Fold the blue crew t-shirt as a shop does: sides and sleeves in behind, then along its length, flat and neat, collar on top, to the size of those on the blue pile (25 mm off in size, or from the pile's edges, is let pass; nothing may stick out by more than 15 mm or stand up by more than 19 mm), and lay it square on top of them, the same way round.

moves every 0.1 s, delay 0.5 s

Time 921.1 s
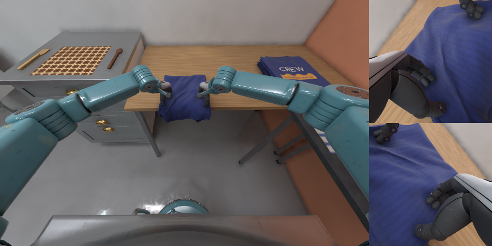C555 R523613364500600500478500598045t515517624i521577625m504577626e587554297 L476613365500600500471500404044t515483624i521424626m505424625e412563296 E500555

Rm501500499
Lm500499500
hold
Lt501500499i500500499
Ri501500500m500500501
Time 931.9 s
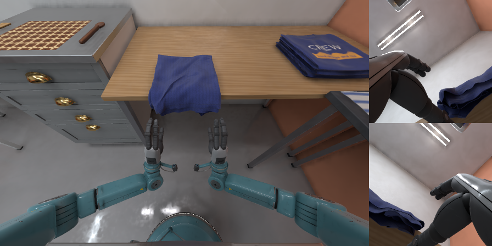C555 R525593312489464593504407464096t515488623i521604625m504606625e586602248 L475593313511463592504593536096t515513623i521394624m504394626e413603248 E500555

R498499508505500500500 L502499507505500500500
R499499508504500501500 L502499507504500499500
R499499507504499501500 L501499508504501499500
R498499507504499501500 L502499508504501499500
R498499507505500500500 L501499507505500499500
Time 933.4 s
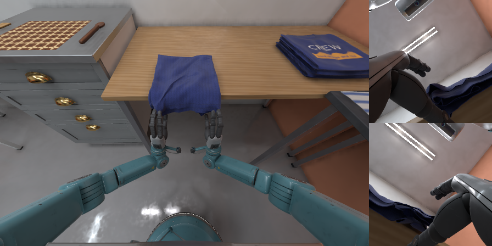C555 R523590323489444582508417445096t515488623i521604625m504606625e574600260 L478590323512444582508583556096t515513623i521394624m504394626e426601260 E500555

R500497504 L500496504
R500497503 L500497503
R500497503 L500497503
R500498502
L500499501501500500500
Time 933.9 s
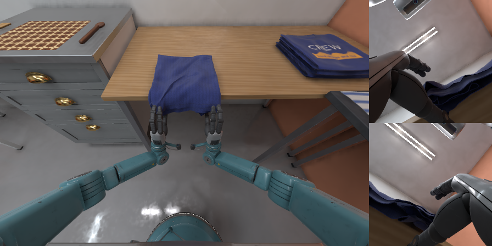C555 R523588326489444582508417444096t515488623i521605625m504606625e574600261 L478588326512443581508582556096t515513623i521394624m504394626e426600262 E500555

hold
hold
hold
hold
hold
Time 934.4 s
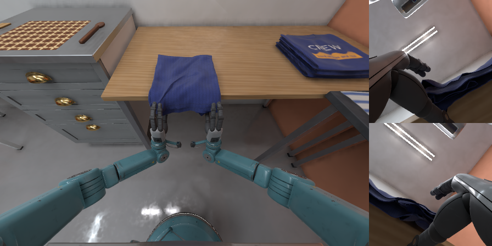C555 R523587328489443581508418444096t515488623i521605625m504606625e574599262 L478587328512443581508582556096t515513623i521394624m504394626e426600263 E500555

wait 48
R500499501t500505501i500498500m500498500 L500499501t500499500i500504501
R500498501t500510502i500495501m500494500 L500498501t500495501i500508501m500504499
R500497502t500510501 L500497502t500494502i500507501m500504500
R500496502t500507500m500494500 L500497502t500491501i500505500m500505500
R500496502t500505500m500494500 L500496503i500505500m500505500
R500496502t500506500m500494500 L499496503m500505500
R500496503t500507500i501507498m500495500 L499496502t499497500i500505500m500505500
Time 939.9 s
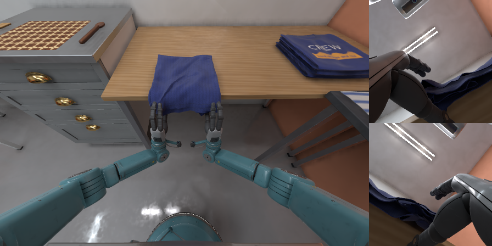C555 R523586328489443581508418444094t515492624i521599626m504604625e574599262 L478586328512442581508582557096t516511623i521399625m504395625e426600263 E500555

R500496503501500500500t500506500i501508498m500495500 L500497502499500499500t499495500i500505500m500505500
R500497502t500506500m500495500 L500497502i500505500m500505500
R500497501t500505500m500495500 L500498502t500496500i500505500m500505500
Rt500505500i500502499m500495500 Lt500496500i500505500m500505500
Rt500504500m500495500 L500499500t500496500i500505500m500505500
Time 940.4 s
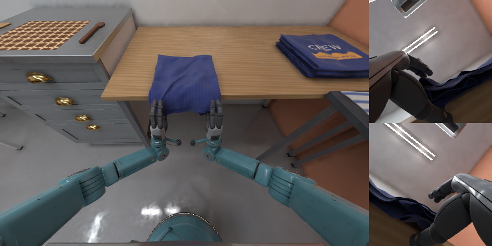C555 R523584329489443581508418444077t515504624i521596627m504594625e574598263 L478584329512442581508582557081t515501624i521407625m504403625e425599264 E500555

Rt500504500m500495500 Lt500496500i500505500m500505500
Rt500503500m500495500 L500500500t500496500i500505500m500505500
Rt500503500m500495500 Lt500496500i500505500m500505500
Rt500503500m500495500 Lt500496500i500505500m500505500
Rm500495500 Lt500496500i500505500m500505500
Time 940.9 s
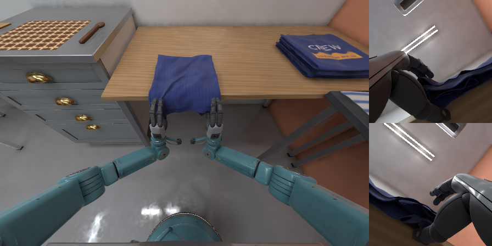C555 R523583330489442581508418443067t515511624i521601626m504586625e575598264 L478583330511443581509582556066t515495625i521416625m504411625e425599264 E500555

Rt500503500m500495500 Lt500496500i500505500m500505500
Rm500495500 Lt500496500i500505500m500505500
Rt500502500m500495500 Lt500496500i500505500m500505500
Rt500502500m500495500 Lt500496500i500505500m500505500
Rt500502500m500495500 Lt500495500i500505500m500505500
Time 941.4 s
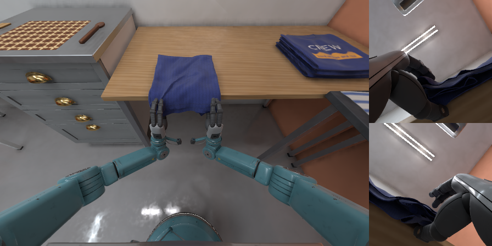C555 R523583330489442581507418443059t515516624i521599626m504579625e575598264 L478583330511443581509582556052t515489625i521423625m504419625e425599264 E500555

Rt500502500m500495500 Lt500495500i500505500m500505500
Rt500502500m500495500 Lt500495500i500506500m500505500
Rt500502500m500495500 Lt500495500i500506500m500505500
Rt500502500m500495500 Lt500495500i500506500m500505500
Rt500502500m500495500 Lt500495500i500506500m500505500
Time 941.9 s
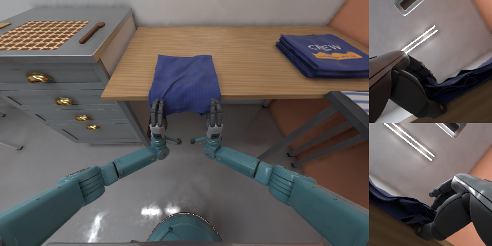C555 R523583330489442581508418443052t515518624i521599626m504571625e575598264 L478583330511443581509582556039t515483625i521431626m504427625e425599264 E500555

Rt500502500m500495500 Lt500494500i500506500m500505500
Rt500503500m500495500 Lt500494500i500506500m500505500
Rm500495500 Lt500494500i500506500m500505500
Rt500503500m500495500 Lt500494500i500507500m500505500
Rt500503500m500495500 Lt500494500i500507499m500506500
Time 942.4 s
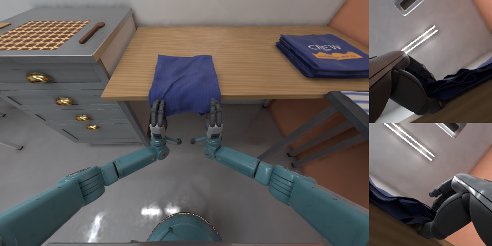C555 R523583330489442581508418443045t515521624i521599626m504563625e575598264 L478583330511443581509582556023t515476625i521440626m504435625e425599264 E500555

Rt500503500m500495500 Lt500493500i500507498m500506500
Rt500503500m500495500 Lt500492499m500506499
Rt500503500m500495500 Lt500497499i500504499m500507499
Rt500503500m500494500 Lm500507499
Rt500503500 Lm500507499
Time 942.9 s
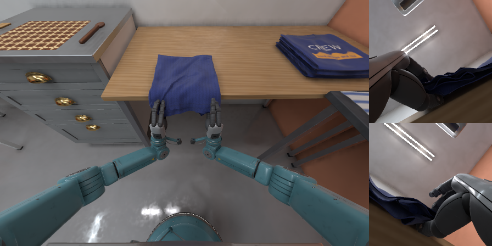C555 R523583330489442581508418443038t515525624i521599626m504555625e575598264 L478583330511443581509582556009t515469625i521447626m504442626e425599264 E500555

Rt500504500 Lt500488497i499507498m500504498
Lt502473491i498515493m501508495
Rt500504500 Lt504461483i497524488m501512492
Rt500505500 Lt504459479i494526486m501514491
Rt500505500 Lt504459480m501515492
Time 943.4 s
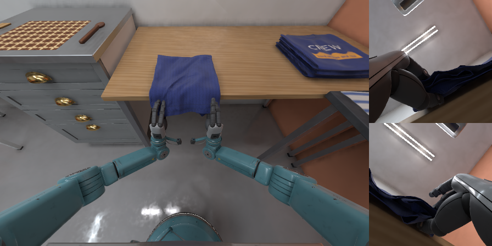C555 R523583330489442581508418443031t515528625i521599626m504549627e575598264 L478583330511443581509582556007t516470626i522449626m504448627e425599264 E500555

Rt500506499
Rt500507499 Li496527485
Rt500507499 Lt504460480
Rt500508497i499500500m500494497
Rt502522492i499490502m501489494
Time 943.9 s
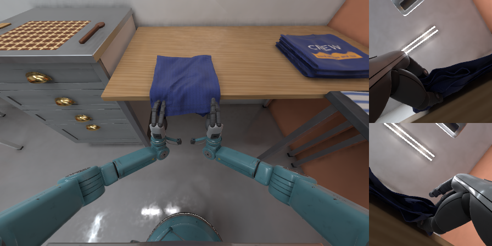C555 R523583330489442581507418443029t515531625i521599626m504549627e575598264 L478583330511443581509582556003t516466625i522449626m505448626e425599264 E500555

Rt504534484i499480503m501485491
Rt504535482i500480502m501483490
Ri500488500
Rt500523487
Rt498530488i500487493
hold
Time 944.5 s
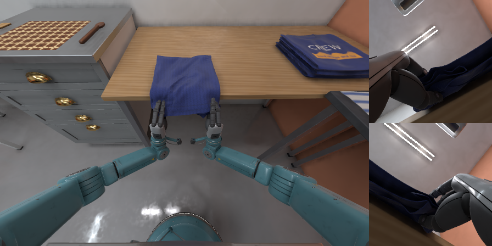C555 R523583330489442581507418443015t517539623i520587629m505552628e575598264 L478583330511443581509582556003t516466625i522449626m507448626e425599264 E500555

Ri500486493
hold
Ri501484496
hold
Rm501488493
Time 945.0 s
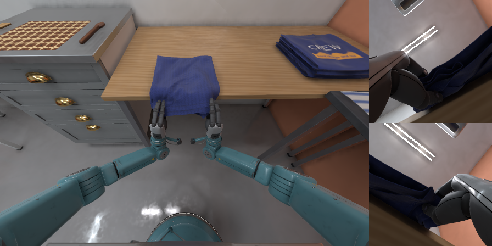C555 R523583330489442581507418443000t525560619i520576627m504548626e575598264 L478583330511443581509582556003t516466625i522449626m507448626e425599264 E500555

hold
hold
Ri500483497
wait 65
Rt493512492i500485497m500493495
Rt491489503i501489499m499508500
Rt490465507i501494500m500522502
Rt491461506i501496500m500524502
Rt491464503i501499500m502519500
Rt495476499m502514499
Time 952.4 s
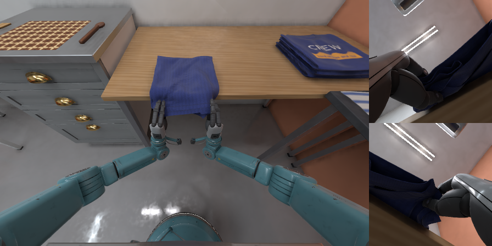C555 R523583330489442581507418443000t526564618i520579626m504545624e575598264 L478583330511443581509582556003t516466625i522449626m507448626e425599264 E500555

Rt498491500i500501500m501507500
Rt500499500m500502500
hold
Rt501502500
hold
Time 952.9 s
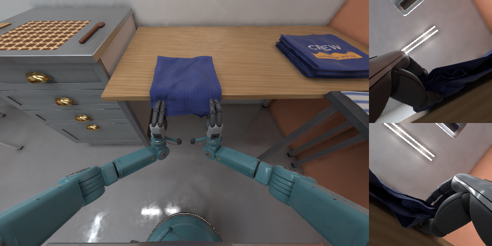C555 R523583330489442581508418443038t515520624i521574626m504572625e575598264 L478583330511443581509582556003t516466625i522449626m507448626e425599264 E500555

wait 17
Rt500504500i500494499m500496500
Ri500494499
Rt500504500i500495500m500496500
Rt500504500i500497500m500496500
Ri500497500m500496500
Rt500504500i500496500m500496500
Rt500504500i500496500m500496500
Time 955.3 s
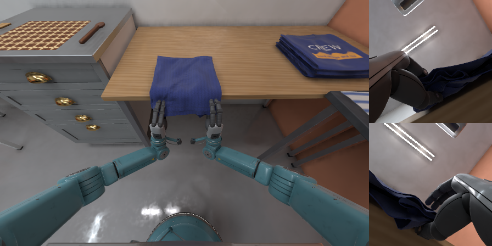C555 R523583330489442581508418443036t515521624i521571625m504572625e575598264 L478583330511443581509582556003t516466625i522449626m507448626e425599264 E500555

Rt500504500i500496500m500496500
Rt500504500i500496500m500496500
Rt500504500i500496500m500496500
Rt500504500i500496500m500496500
Rt500504500i500496500m500496500
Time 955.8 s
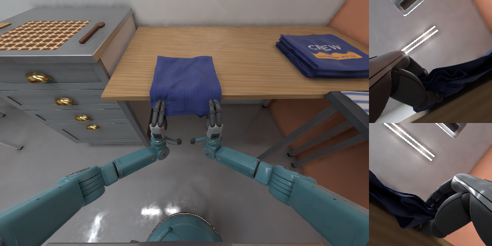C555 R523583330489442581508418443025t515526624i521565625m505566625e575598264 L478583330511443581509582556003t516466625i522449626m507448626e425599264 E500555

Rt500504500i500496500m500496500
Rt500504500i500495500m500496500
Rt500505500i500495500m500496500
Rt500505500i500494500m500495500
Rt500506500i500493499m500495500
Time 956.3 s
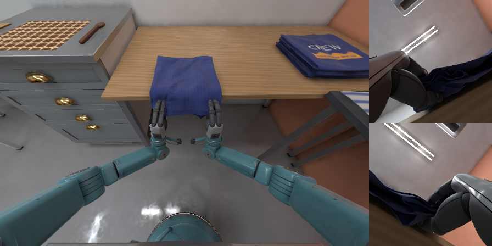C555 R523583330489442581508418443013t516532624i521559625m505560625e575598264 L478583330511443581509582556003t516466625i522449626m507448626e425599264 E500555

Rt500502499i500492498m500494499
Rm500493499
Ri500496499m500493499
Rt500507499m500498499
Rt501521494i498488495m500495496
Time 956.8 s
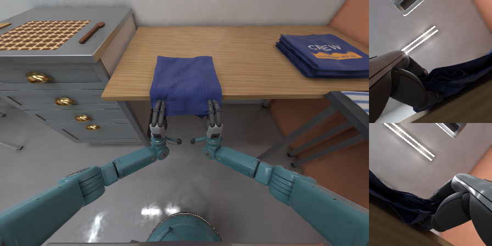C555 R523583330489442581508418443006t515534625i521555627m505556626e575598264 L478583330511443581509582556003t516466625i522449626m507448626e425599264 E500555

Rt503534486i497479490m500490493
Rt505542479i497473486m501485491
hold
hold
Ri497472486
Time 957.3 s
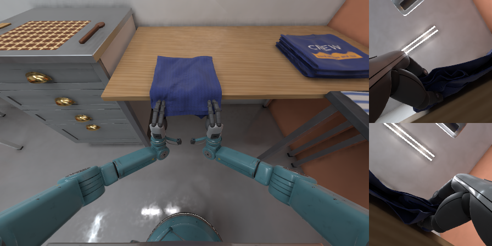C555 R523583330489442581508418443005t515533626i522553626m504553627e575598264 L478583330511443581509582556003t516466625i522449626m507448626e425599264 E500555

hold
hold
hold
hold
hold
hold
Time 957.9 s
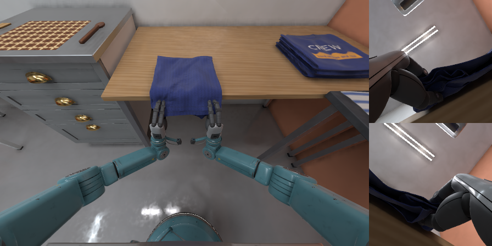C555 R523583330489442581508418443003t515534625i521552626m503553626e575598264 L478583330511443581509582556003t516466625i522449626m507448626e425599264 E500555

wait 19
R500497501498500500500 L500497500499500501500
R500493501497500500500 L500493500498500501500
R500491500497500500500 L500491501497500500500
R500491500497500499500 L500490501496500500500
R500490501496500499500 L500490501496500501500
R500489501496499500500 L500490500496500501500
R500488500496500500500 L500489500496500501500
R500488500495500499500 L500488500496500501500
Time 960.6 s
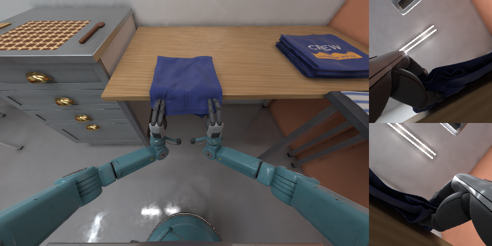C555 R523581330489445583508416446003t515534625i521552626m503553626e577598263 L478581330512445583508584554003t516466625i521449626m507448626e423599264 E500555

R500488501495500499500 L500487501495500501500
R500487501495500499500 L500487500495500501500
R500486501495500499500 L499486501495500501500
R500486501495500499500 L500486501495500501500
R501486502495500500500 L500486502495500501500
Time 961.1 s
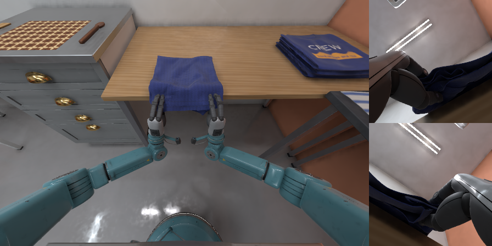C555 R523575330488452587507412453003t515534625i521552626m503553626e583597261 L478575330512452587507588548003t516466625i521449626m507448626e417598262 E500555

R500485502495500500500 L500485503495500501500
R500485503495499499500 L500485504495501501500
R500485504495499499500 L500485504495501500500
R500484505495500499500 L500484505495500500500
R500483505495500499500 L500484505495500501500
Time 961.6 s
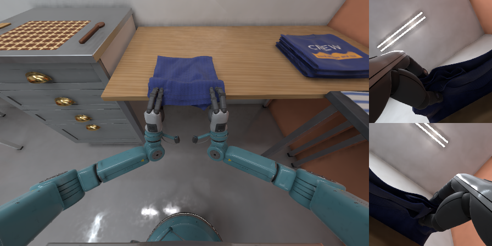C555 R523568331488461591506408461003t515534625i521552626m503553626e588595260 L478568331513461591505592539003t516466625i521449626m507448626e411597260 E500555

R500483505495500499500 L500483505495500501500
R501484505495500500500m502485492 L500483505495500501500
R501484506494500500500 L500483506494500501500
R500483506494500499500 L500483506494500501500
R500483506495500499500 L500484506495500501500
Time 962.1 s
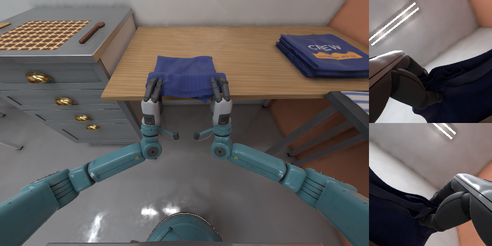C555 R523560334486470594504405470003t515534625i521552626m503553626e592593260 L478560334514470594504595530003t516466625i521449626m507448626e408595261 E500555

R500484507495500499500 L500484507495500501500
R500484508495500499500 L500484508495500500500
R500484509495500499500 L500484509495500500500
R500485509495500499500 L500485510495500501500
R500485510495500499500 L500485510495500501500
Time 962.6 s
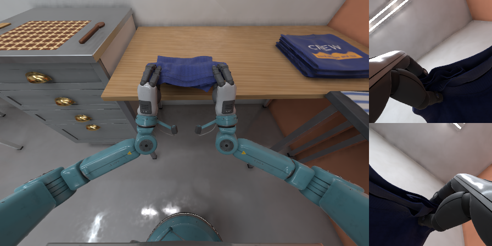C555 R523552337486480597503402480003t516534625i521551626m507553626e593592261 L478552337514480597502598520003t516466625i521449626m507448626e407594262 E500555

R500486510495500500500 L500486510495500501500
R500486510495500500500 L500486510495500501500
R500486510495500499500 L499486510495500500500
R500486510495500499500 L500487510495500500500
R500487510496500499500 L500487510496500501500
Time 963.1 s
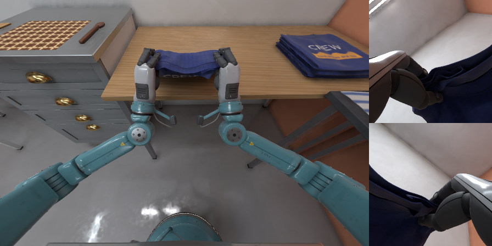C555 R523544342486490598502401490003t516534625i521551626m507553626e593590264 L478544342515489598501599511003t516467625i521449626m507448626e408592265 E500555

R500487510496500499500e500490511 L500487510496500501500
R501488510496500499500e500489512 L499487510495500501500
R501489510495500500500 L500488510495500501500
R500490510496500500500 L500490510496500500500
R499489509496500499500i497474486 L500490510496500500500
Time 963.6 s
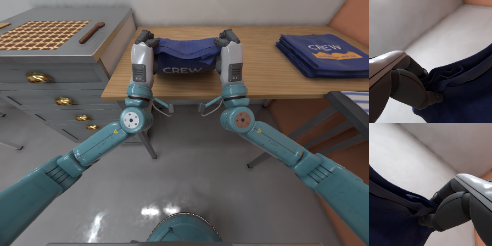C555 R523537347486498599501400498003t516534625i521551626m507553626e592587269 L478537347515498599500600502003t516467625i521449626m507448626e410590269 E500555

R500490509496500499500 L500490509496500501500
R500491509496500499500 L500491509497500501500
R500492510497500500500 L500492509497500500500
R500492509497500500500 L500492509497500500500
R500492508497500499500 L500493509496500501500
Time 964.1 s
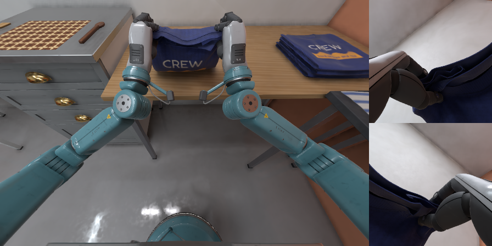C555 R523532353486506599499400506003t516534625i521551626m507553626e591582274 L478532353515506599499600494003t516467625i521449626m507448626e411585275 E500555

R500493508497500499500 L500493508497500501500
R501494508497500500500 L499493508497500500500
R500494507497500500500 L499494507497500500500
R500494506498500500500 L500494507
R500495506498500500500 L500495506498500501500
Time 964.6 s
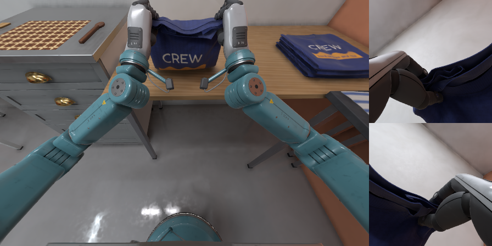C555 R523527357486512598498401512003t516534626i521551626m507553626e590577279 L478527358515512598498599488003t516467625i521450626m507448626e412581279 E500555

R501497504
hold
L500500500
hold
hold
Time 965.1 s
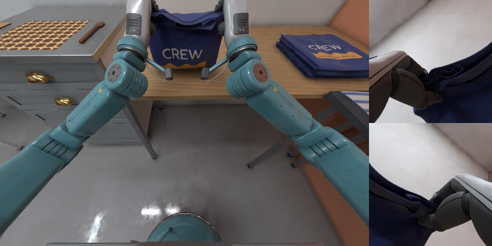C555 R523525361486517598498401517003t516533626i521551626m507552626e589574282 L478525361515517597497599483003t516467625i521450626m507448626e412577283 E500555

hold
hold
hold
hold
hold
